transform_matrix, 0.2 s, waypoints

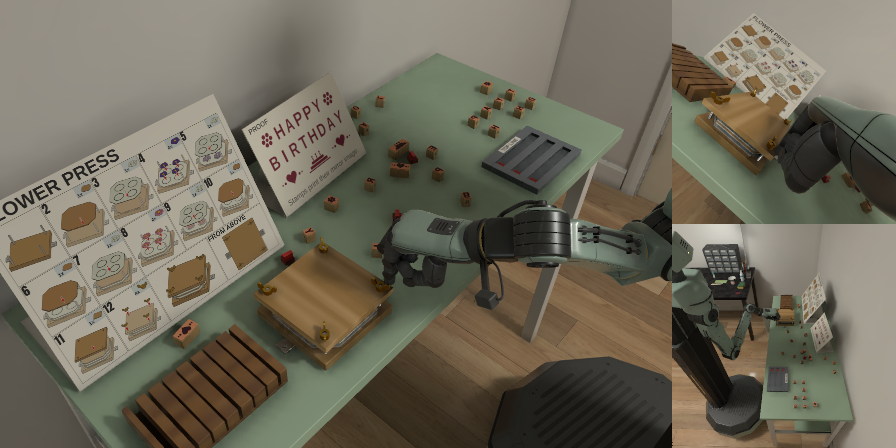R 312 476 77, 32 17 -93, 85 37 36, 0, tips 28 53 96, 23 58 149, 8 53 89, -13 48 80. Base. Camera -181 922 823, 60 -41 -69, -57 -82 -1
matrix: -0.409 0.855 0.320 0.312 0.912 0.373 0.169 0.476 0.024 0.361 -0.932 0.077; gripper: 0.000; thumb: 0.028 0.053 0.096; index: 0.023 0.058 0.149; middle: 0.008 0.053 0.089; ring: -0.013 0.048 0.080
base: 0.000 0.000 0.000

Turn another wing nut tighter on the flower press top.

matrix: -0.409 0.855 0.320 0.306 0.912 0.373 0.169 0.476 0.025 0.361 -0.932 0.077
base: 0.000 0.000 0.001
